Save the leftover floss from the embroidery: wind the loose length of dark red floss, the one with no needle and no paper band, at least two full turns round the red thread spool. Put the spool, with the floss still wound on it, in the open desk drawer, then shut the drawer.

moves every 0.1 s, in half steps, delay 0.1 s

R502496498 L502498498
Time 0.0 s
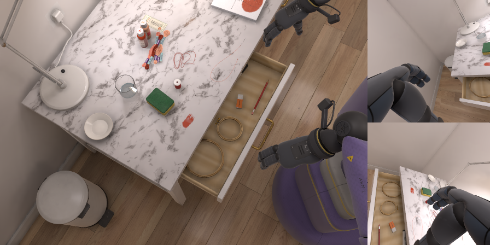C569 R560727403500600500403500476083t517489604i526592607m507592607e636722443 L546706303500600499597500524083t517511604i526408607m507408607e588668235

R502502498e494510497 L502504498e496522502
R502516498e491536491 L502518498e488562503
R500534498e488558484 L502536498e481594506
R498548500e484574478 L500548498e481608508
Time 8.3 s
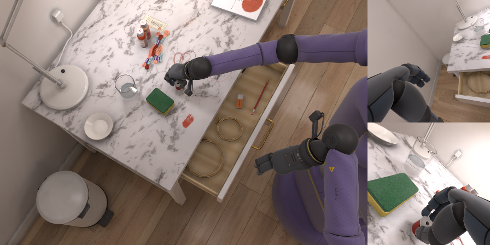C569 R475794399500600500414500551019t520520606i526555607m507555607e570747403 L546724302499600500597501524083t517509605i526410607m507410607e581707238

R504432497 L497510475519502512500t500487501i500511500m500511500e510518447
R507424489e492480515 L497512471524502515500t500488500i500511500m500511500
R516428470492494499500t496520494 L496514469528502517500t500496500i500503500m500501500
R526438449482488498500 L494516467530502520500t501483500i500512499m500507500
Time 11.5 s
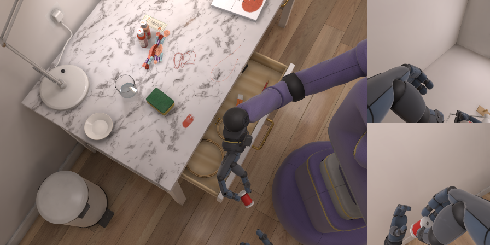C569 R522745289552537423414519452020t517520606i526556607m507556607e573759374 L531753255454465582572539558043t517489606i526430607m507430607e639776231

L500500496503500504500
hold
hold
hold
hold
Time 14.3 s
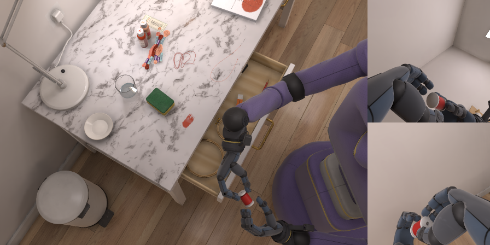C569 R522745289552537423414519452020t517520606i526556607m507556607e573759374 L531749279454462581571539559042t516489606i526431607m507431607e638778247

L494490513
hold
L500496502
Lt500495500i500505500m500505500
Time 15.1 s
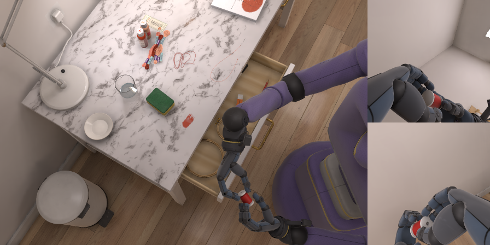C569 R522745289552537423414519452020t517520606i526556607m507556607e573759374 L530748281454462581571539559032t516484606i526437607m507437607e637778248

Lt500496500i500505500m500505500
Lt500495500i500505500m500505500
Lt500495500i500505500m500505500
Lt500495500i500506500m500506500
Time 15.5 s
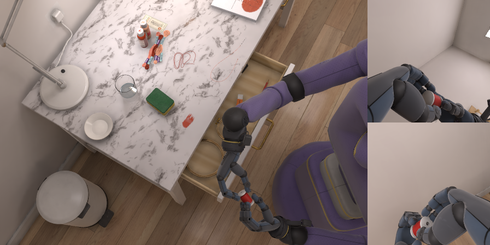C569 R522745289552537423414519452020t517520606i526556607m507556607e573759374 L530748281454462581571539559020t517479606i526443607m507443607e637778248

Lt500495500i500506500m500499500
Lt500500499i500506500
Li500507499m500498499
hold
hold
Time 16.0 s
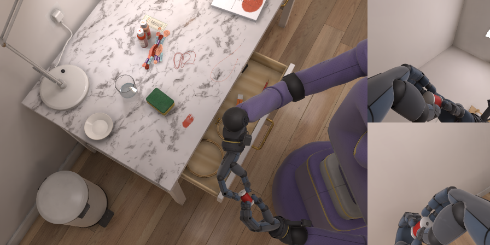C569 R522745289552537423415519452020t517520606i526555607m507555607e573759374 L530748281454462581571539559019t517479605i526445607m507445607e637778248

Lt500499500
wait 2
Lt501493499i500506498m500504499
Lt501485497i500511496m500506498
Lt502479494i500514494m500508497
Lt502481494m500508497
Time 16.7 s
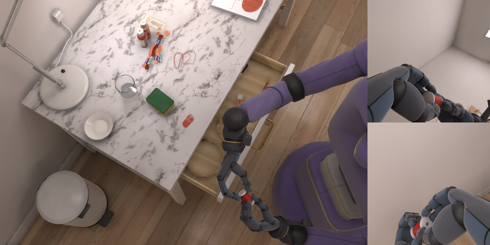C569 R522745289552537423415519452020t517520606i526555607m507555607e573759374 L530748281454462581571539559014t517476605i526446607m507446607e637778248

Lt501482494i500515494m500509497
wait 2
Rt498511497i500493497m500496498
Rt500501500i500501500m500501500
Rt500498500i500502500m500502500
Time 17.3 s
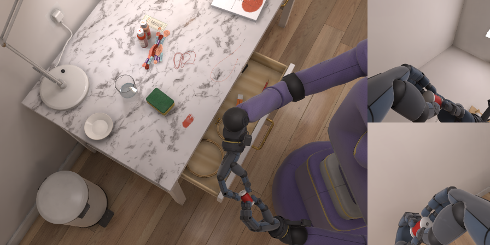C569 R522745289552537423415519452021t517519606i526555607m507555607e573759374 L530748281454462580571540559013t518475605i526446607m507446607e637778248

Rt500497500i500504500m500504500
Rt499492500i500511500m500512500
Rt499491499i500511499m500512499
Rm500508499 Lt498483494
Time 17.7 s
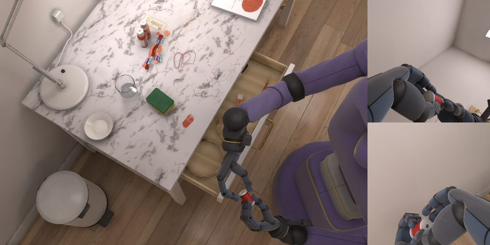C569 R522745289552537423414519452039t517511606i526565607m507565607e573759374 L530748281454462581571539559008t519473605i526449606m507449606e637778248

Rt500498500i500503500 Lt497486496i500510496
Rt500503500 Lt496489497i500508497m500504499
Rt500505500
R497494508t500504500
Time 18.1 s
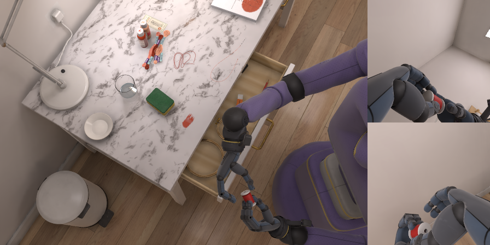C569 R522745289552537423414519452043t517510606i526568606m507568606e573759374 L530748281454462581571539559009t518474605i526449606m507449606e637778248

R487486525
R475480543
R469478557
R468486569506504503500t500505500i500495500m500495500
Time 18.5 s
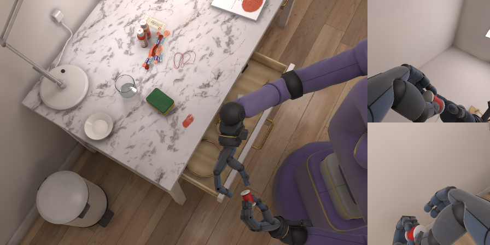C569 R518742295552537423414519452040t517512606i526568606m507568606e571757378 L530748281454462581571539559010t517474605i526449606m507449606e637778248

R472500581515510506500
R479512590523512509500i500495500m500495500
R483524593525514509500t500504500i500495500m500495500
R483528593525516511500i500495500m500495500
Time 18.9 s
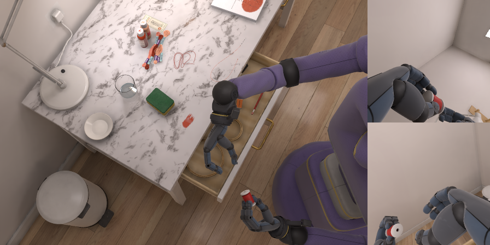C569 R512743313544548424410520460031t517517606i526563606m507563606e571754391 L530748281454462581571539559010t517474605i526449606m507449606e637778248

R485530593527514511500t500504500i500495500m500495500
R485528591527514511500t500504500i500495500m500495500
R485528591527514511500t500504500i500495500m500495500
R485528591527516511500t500504500i500495500m500495500
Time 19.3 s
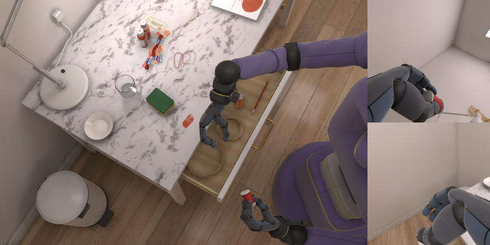C569 R508751333532565431405519474020t517521606i526557606m507557606e575753404 L530748281454462581571539559010t517474605i526449606m507449606e637778248

R485530591527516511500t500504500i500495500m500495500
R485530591525514511500t500504500i500495500m500495500
R485528591525514509500t499505500i500495500m500495500
R485528591527516509500t499505500i500495500m500495500
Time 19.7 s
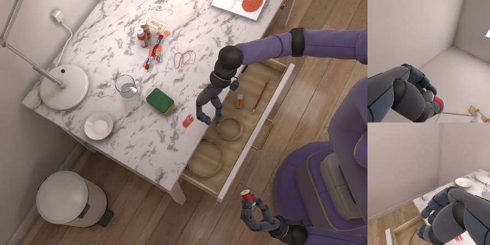C569 R504758354519579442402515488010t517525606i526551606m507551606e580750415 L530748281454462581571539559010t517474605i526449606m507449606e637778248

R485530589527516511500t500505500i500495500m500495500
R485530589527514511500t500505500i500496500m500496500
R485530589527514511500t500505500i500497500m500497500
R485528589527516511500t500505500
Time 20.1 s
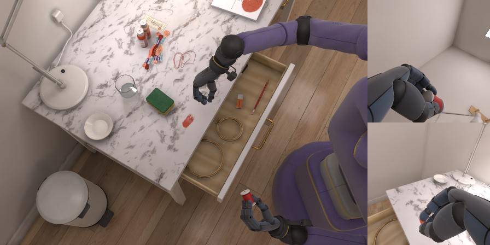C569 R500765374507590458400508502000t517531606i526545606m507545606e586747423 L530748281454463581571540559010t517474605i526449606m507449606e637778248

R485530589527516511500t500502499
R485530589527516511500t501508497i500494498m500497499
R485530589527514511500t502515494i500490495m500494497
R485530589525514511500t502515494i500490494 Lt496488496i500509496
